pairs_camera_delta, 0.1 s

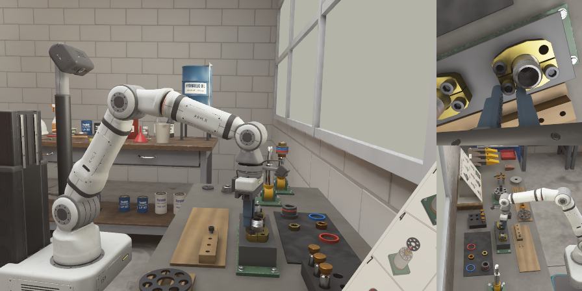R 80 197 882, -2 99 13, -35 12 -93, 16. Base. Camera 397, 2 -99 -13

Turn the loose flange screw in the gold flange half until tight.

position x=+0 y=-1 z=+1 rotation rx=-0.1 ry=+3.0 rz=+0.4 grip=-4 | base forward=+0 left=+0 turn_left=+0.0
